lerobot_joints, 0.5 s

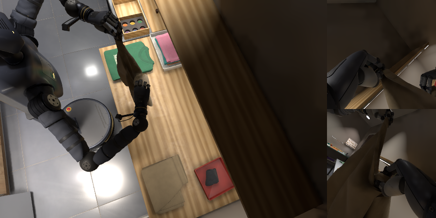R joints 23 66 -4 100 141 -57 -60, 510 -289 1220, 34 69 -64, 29 57 77, 0, tips 22 45 121, 22 63 127, 5 55 125, -13 50 121, -28 52 109. L joints 124 28 -92 111 33 -29 89, 485 -133 1431, 47 -67 -57, -33 46 -82, 0, tips 11 -53 117, 23 -55 125, 3 -60 127, -12 -51 122, -27 -53 109. Torso joints 766. Base. Camera 371 -701 2136, 20 25 -95, 89 -45 7
{"right_j1.pos": 23.0, "right_j2.pos": 66.4, "right_j3.pos": -4.1, "right_j4.pos": 99.5, "right_j5.pos": 140.9, "right_j6.pos": -57.0, "right_j7.pos": -60.3, "right_grip.pos": 0, "right_thumb_x.pos": 22.4, "right_thumb_y.pos": 45.2, "right_thumb_z.pos": 121.5, "right_index_x.pos": 21.5, "right_index_y.pos": 63.1, "right_index_z.pos": 127.0, "right_middle_x.pos": 5.1, "right_middle_y.pos": 55.1, "right_middle_z.pos": 125.2, "right_ring_x.pos": -12.8, "right_ring_y.pos": 50.5, "right_ring_z.pos": 121.4, "right_little_x.pos": -27.9, "right_little_y.pos": 52.4, "right_little_z.pos": 109.5, "left_j1.pos": 123.9, "left_j2.pos": 27.6, "left_j3.pos": -91.5, "left_j4.pos": 111.2, "left_j5.pos": 33.1, "left_j6.pos": -29.3, "left_j7.pos": 89.1, "left_grip.pos": 0, "left_thumb_x.pos": 11.2, "left_thumb_y.pos": -53.2, "left_thumb_z.pos": 117.5, "left_index_x.pos": 23.4, "left_index_y.pos": -55.0, "left_index_z.pos": 125.0, "left_middle_x.pos": 2.8, "left_middle_y.pos": -60.3, "left_middle_z.pos": 126.8, "left_ring_x.pos": -12.3, "left_ring_y.pos": -50.9, "left_ring_z.pos": 121.9, "left_little_x.pos": -27.4, "left_little_y.pos": -52.9, "left_little_z.pos": 109.1, "t1.pos": 765.5, "forward.pos": 0.0, "left.pos": 0.0, "turn_left.pos": 0.0}

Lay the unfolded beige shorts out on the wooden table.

{"right_j1.pos": 24.7, "right_j2.pos": 67.3, "right_j3.pos": -7.1, "right_j4.pos": 103.5, "right_j5.pos": 137.2, "right_j6.pos": -53.5, "right_j7.pos": -56.7, "right_grip.pos": 0, "right_thumb_x.pos": 21.5, "right_thumb_y.pos": 76.2, "right_thumb_z.pos": 101.7, "right_index_x.pos": 19.3, "right_index_y.pos": 33.2, "right_index_z.pos": 113.9, "right_middle_x.pos": 5.1, "right_middle_y.pos": 44.9, "right_middle_z.pos": 119.6, "right_ring_x.pos": -12.8, "right_ring_y.pos": 51.2, "right_ring_z.pos": 121.3, "right_little_x.pos": -28.0, "right_little_y.pos": 52.4, "right_little_z.pos": 109.5, "left_j1.pos": 124.0, "left_j2.pos": 27.8, "left_j3.pos": -91.5, "left_j4.pos": 111.3, "left_j5.pos": 33.2, "left_j6.pos": -29.2, "left_j7.pos": 89.1, "left_grip.pos": 0, "left_thumb_x.pos": 20.1, "left_thumb_y.pos": -74.6, "left_thumb_z.pos": 104.1, "left_index_x.pos": 19.5, "left_index_y.pos": -34.4, "left_index_z.pos": 114.1, "left_middle_x.pos": 4.7, "left_middle_y.pos": -45.0, "left_middle_z.pos": 118.9, "left_ring_x.pos": -12.3, "left_ring_y.pos": -51.4, "left_ring_z.pos": 121.1, "left_little_x.pos": -27.4, "left_little_y.pos": -52.8, "left_little_z.pos": 109.2, "t1.pos": 765.6, "forward.pos": 0.2, "left.pos": 0.0, "turn_left.pos": 0.0}
